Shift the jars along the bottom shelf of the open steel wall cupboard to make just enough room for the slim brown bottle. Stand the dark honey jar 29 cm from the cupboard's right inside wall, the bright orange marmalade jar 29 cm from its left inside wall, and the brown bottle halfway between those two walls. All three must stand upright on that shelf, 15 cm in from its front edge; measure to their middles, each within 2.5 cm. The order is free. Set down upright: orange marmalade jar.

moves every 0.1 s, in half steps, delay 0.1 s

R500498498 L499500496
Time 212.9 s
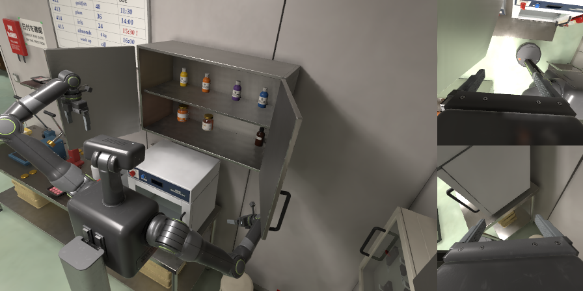C530 R549774507449563559583518553110e535746414 L346642508500600500589500455110e308622456

E490500
E469501
E447501
E440502
E456501
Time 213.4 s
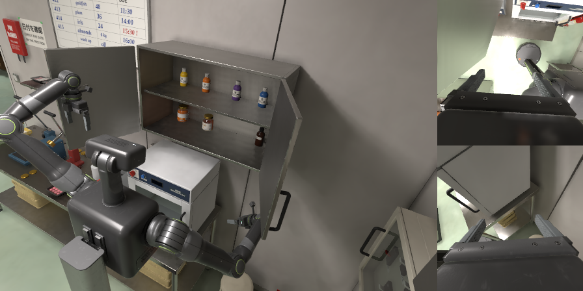C530 R549773507449563559583518553110e535746414 L346642508500600500589500455110e308622456

hold
hold
hold
hold
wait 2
L499494494504500495492
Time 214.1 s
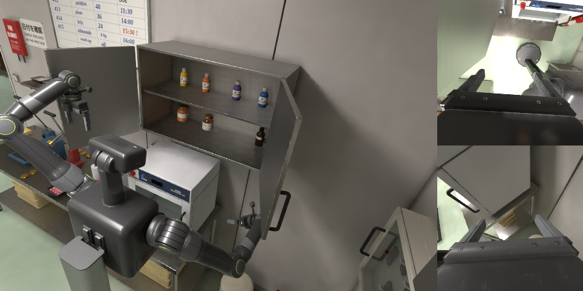C530 R549773507449563559583518553110e535746414 L346642508500600500589500455110e308622456

L499490487511500491500
L500484479517500486500
L500480472521500481500
L500476468524502477500
L501474465526502476500
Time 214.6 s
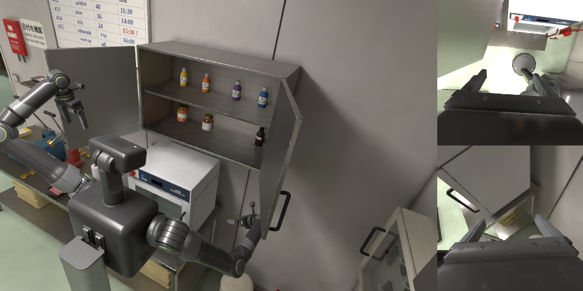C530 R549773507449563559583518553110e535746414 L347638504512598515589496454102e302628453

L503474464525504475500
L503474464525504475500
L500476463525504475500
L499476462524506473500
L500476459524508473500
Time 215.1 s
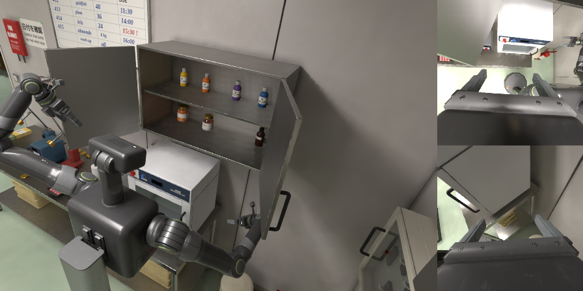C530 R549773507449563559583518553110e535745414 L347631494536585537585486449102e292643453

L499476457524508473500
L498478455522508474500
L497478454522510474500
L497480454523512476500
L498482455521512477500
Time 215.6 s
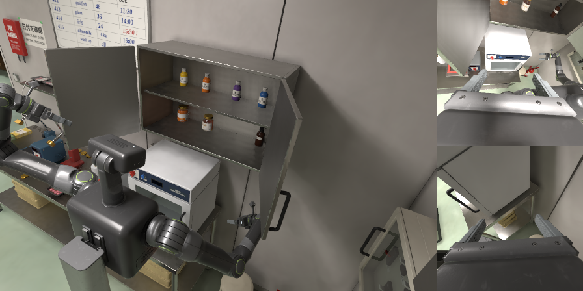C530 R549773507449563559583518553110e535745414 L347625482560562550575478438102e287656462

L498482460517510481500
L498486464514508483500
L499490470511508487500
L501492481508506493500
L501496490
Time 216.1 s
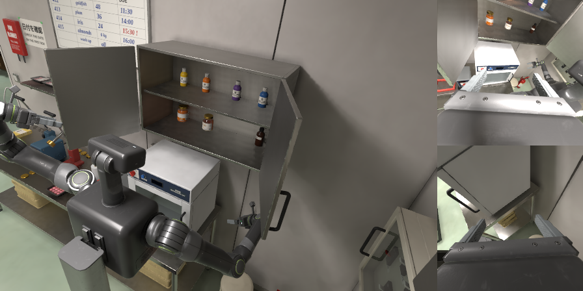C530 R549773507449563559583518553110e535745414 L346621474573544552566476428102e288660475

hold
L499498494
hold
hold
hold
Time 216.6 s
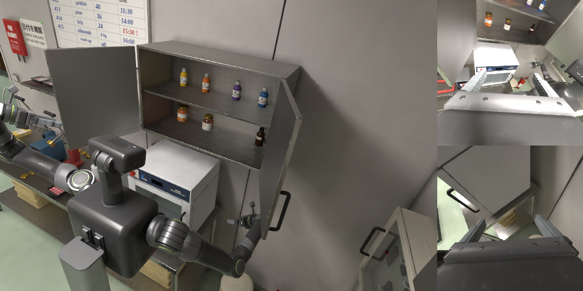C530 R549773506449563559583518553110e535746414 L346621473573543552565476428102e287660474

L500498496
L501496493
R498498497
L499498494
hold
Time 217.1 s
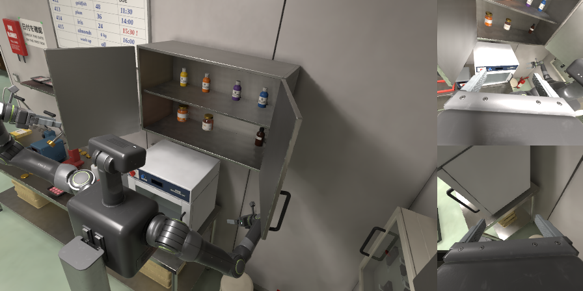C530 R549773506449563559583518553110e535746414 L346621473573544552565476428102e287661471

hold
L501498497502500499500
L501496493503502496500
L501492486505504493500
L503488480508506491500
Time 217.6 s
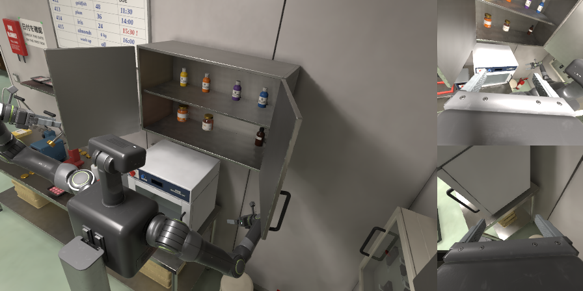C530 R549773507449563559583518553110e535746414 L346620472575541552564476427102e287661474

L503484473512508489500
L504482466514510485500e519482547
L506478458515512482500e529470559
L509476451517514481500e530462550
L508478445518514483500e530458538
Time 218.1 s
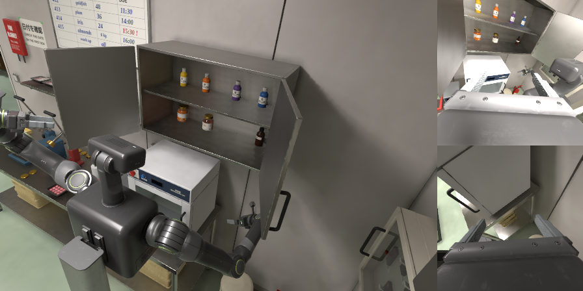C530 R549773506449563559583518553110e535746414 L347616464584523549554477419102e292657484

L507480439519516485500e530456529
L504484438517514486500
L503488443514512488500
L502490451511512491500
L502494462510508494500
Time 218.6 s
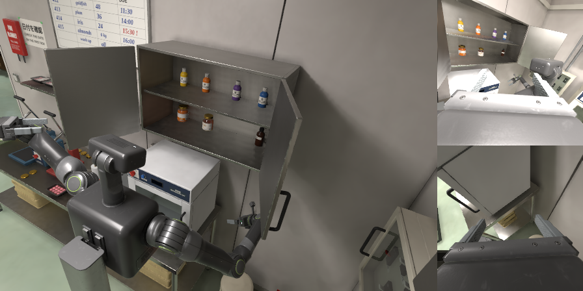C530 R549773506449563559583518553110e535746414 L349612450592504540540484410102e300644491

L501496477505504497500
L500498488502502499500
hold
hold
hold
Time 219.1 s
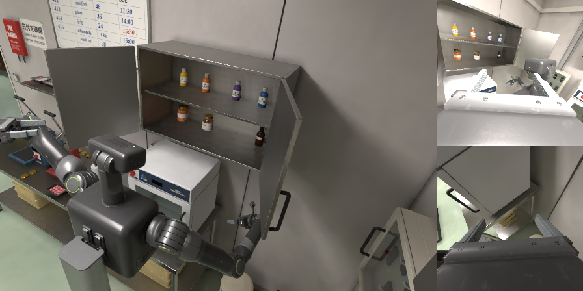C530 R549774507449563559583518553110e535746414 L349612446593500537537487408102e302640491

hold
hold
L499498494
hold
L499498494
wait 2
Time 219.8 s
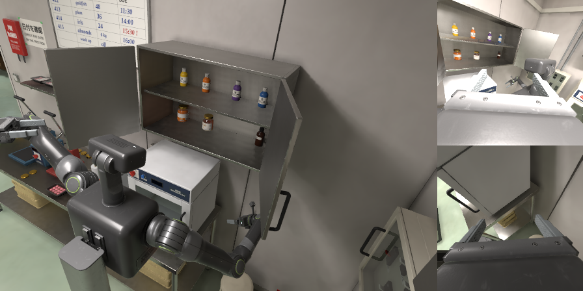C530 R549773507449563559583518553110e535746414 L349612446593500537537487408102e302639491

L507492480504504495500
L519484464508508493500
L536474450511510491500
L554464442512510489500
L571460451512508489500
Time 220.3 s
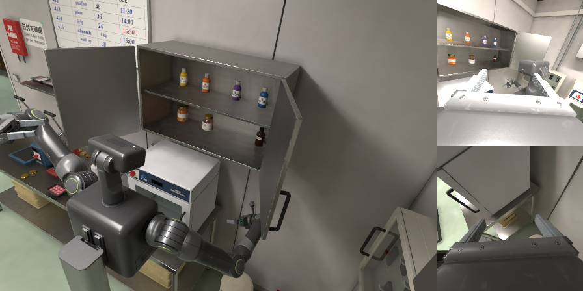C530 R548773507449563559583518553110e535746414 L353608440594494532532490406102e309630491

L580460467511506491500
L586462493
L588464517503500498500
L586468539503498501500
L581474551501498502500
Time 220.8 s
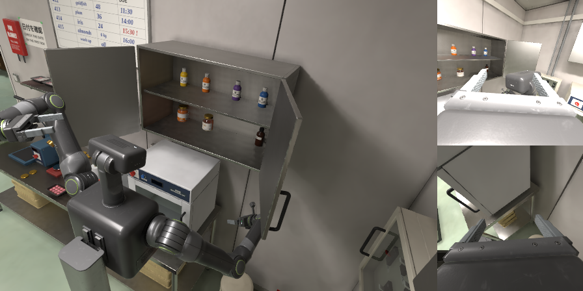C530 R549774506449563559583518553110e535746414 L376598435595486528528496404102e332610491

L577482560498496505500
L573490565498496508500
L570496568496498509500
L568502572494498510500
L565510576492496511500
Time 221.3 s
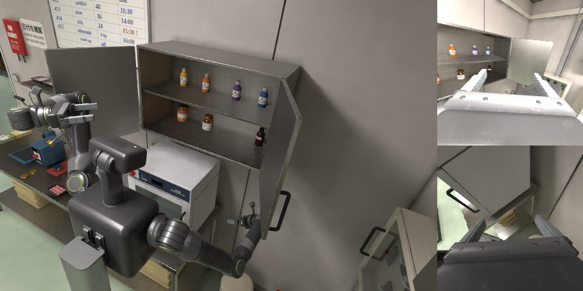C530 R549774506449563559583518553110e535746414 L399593452595493531530496405102e352612505

L564514577492496511500
L562520578492498509500
L559526577492500509500
L555530577492500509500
L553534578490498510500
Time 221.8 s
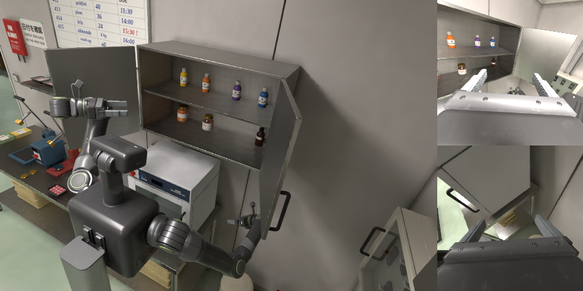C530 R549774506449563559583518553110e535746414 L418598475594505532533492406102e368626522

L550538577490498510500
L550542577491498508500
L549544576491500508500
L547546575489500509500
L545550576488498507500
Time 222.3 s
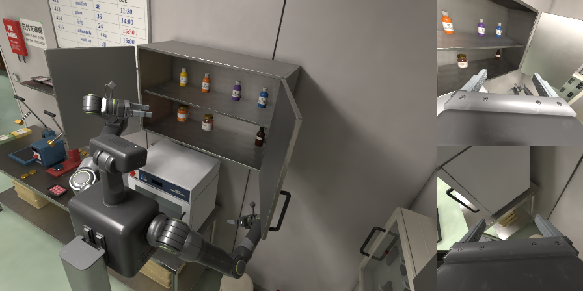C530 R549774506449563559583518553110e535746414 L434609497593517532534486407102e380647533

L543552577489498504500
L540552576489496504500
L540554576490496503500
L540554576490496503500
L540554576490494503500
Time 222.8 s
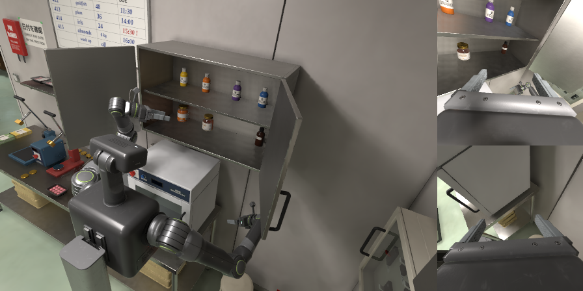C530 R549774507449563559583518553110e535746414 L448624519591526531537478410102e388671538

L539552577492492502500
L540552579492492502500
L538552580492490502500
L537550582495488503500
L537548582497486504500
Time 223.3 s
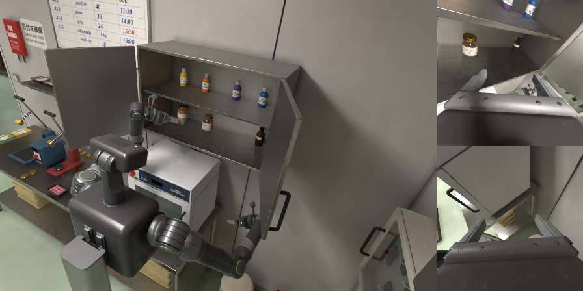C530 R549774506449563559583518553110e535746413 L461640542588531535544471415102e396691537

L537548582499486503500
L537548582500484504500
L535546583502484508500
L535544586506482510500
L535544586509482511500
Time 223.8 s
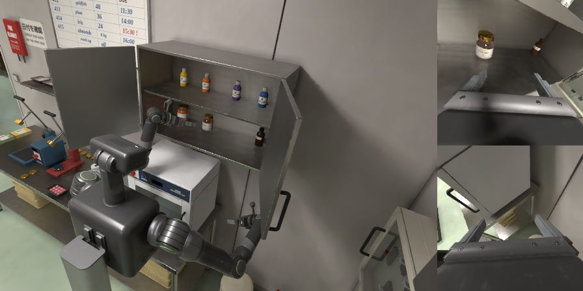C530 R549774506449563559583518553110e535746413 L473654565581537546556473422102e404702532

L534542584512482514500
L531536584514480517500
L524524571514484517500
L517514555513488515500
L509506536511490512500
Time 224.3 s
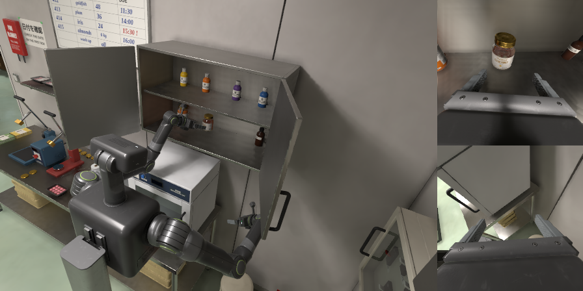C530 R549774507449563559583518553110e535746413 L483666589566542562571491430102e412702528

L503500521508494507500
L498494508
L496494500503498501500
hold
hold
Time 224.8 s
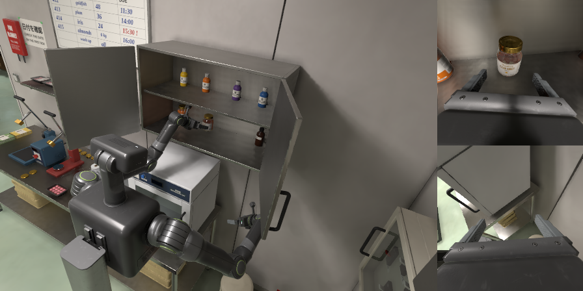C530 R549774506449563559583518553110e535746413 L485667595560542568575500433102e415699527

hold
hold
L493498499
L492496502
L492498502
hold
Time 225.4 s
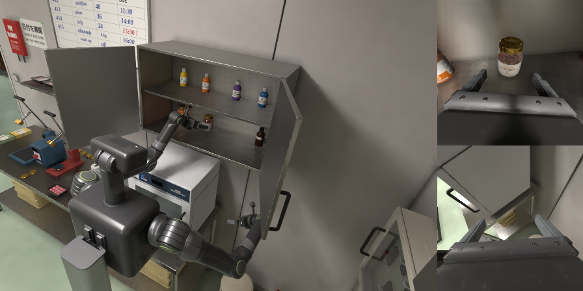C530 R549774506449563559583518553110e535746413 L485667596560542568575501434102e415699527

hold
L497498499
L504500507
L511500519
L520502532
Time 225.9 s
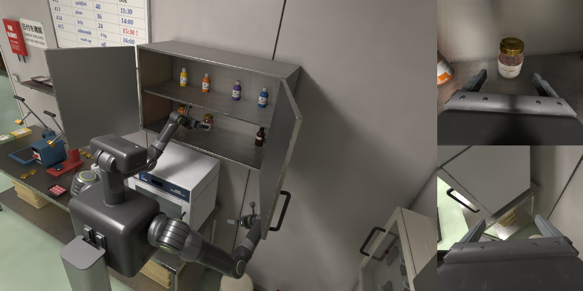C530 R549774506449562559583518553110e535746413 L486667597560542568575500434102e415698527

L525504541
L527506540
L525504536
L521502529
L514502522
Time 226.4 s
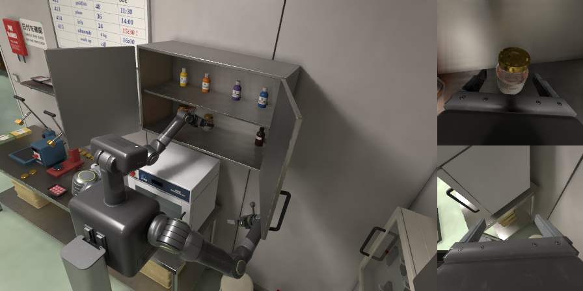C530 R549774507449563559583518553110e535746413 L494669609560543568575501434102e418687526

L511500515
L507500508
L500500500
hold
L493498495
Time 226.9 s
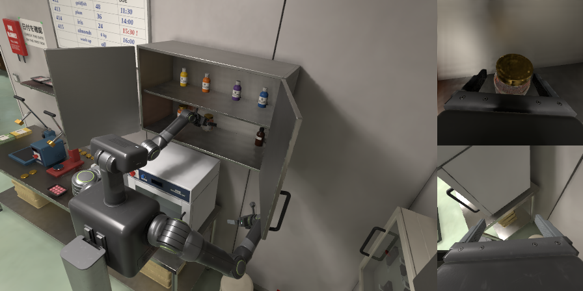C530 R549774506449563559583518553110e535746413 L498669612560542568575501434102e420678525

L493498495499500498460
L493498495499500498460
L493498495500500500460
hold
hold
L493500495500500500460
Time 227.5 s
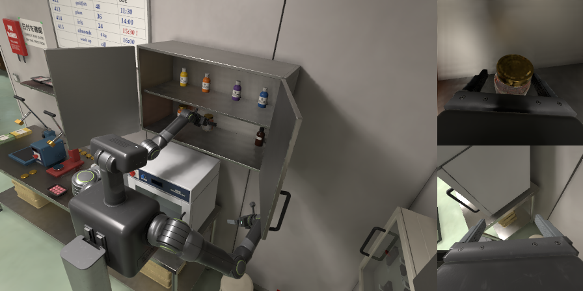C530 R549774506449562559583518553110e535746413 L498669613560542568575500434091e420677525

L493500495500500500460
L493500495500500500490
L493498495500500500490
L493486495500500500490
L493472495
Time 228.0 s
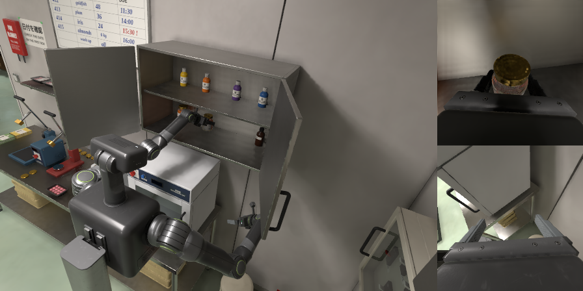C530 R549774506449563559583518553110e535746413 L498669613560543568575500434069e420677525

L493472492
L491484489
L490492487
L490492490
hold
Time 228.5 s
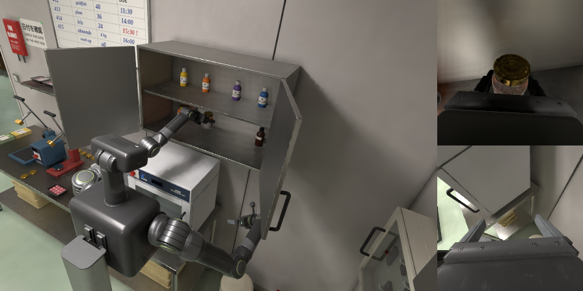C530 R549774506449562559583518553110e535746413 L498666613560543568575500434069e420673525

L492496493
hold
hold
L492496491
L493496488
L501496477
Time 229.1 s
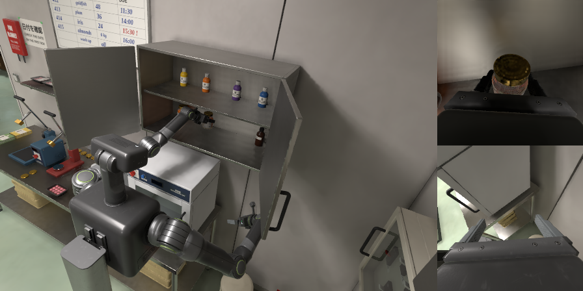C530 R549774507449563559583518553110e535746413 L498666613560543568575500434069e420673524

L513498463
L529498442
L542496424
L550496414
L555496410
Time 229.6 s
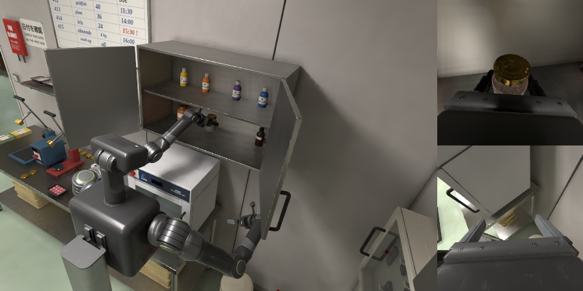C530 R549774507449563559583518553110e535746413 L505666602560543568575500434069e425680521

L551496412
L548498418
L538498433
L528500448
L514508464
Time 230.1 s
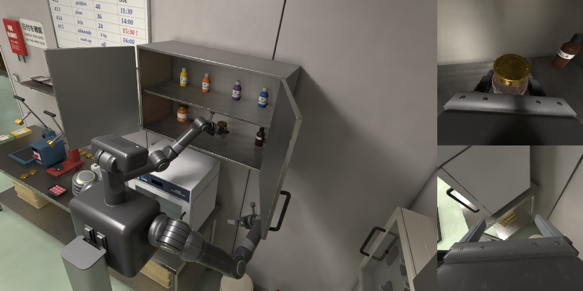C530 R549774506449562559583518553110e535746413 L520666580560543568575500434069e435685511

L504512479
L498512492
L495508496502500499515
L494504497
hold
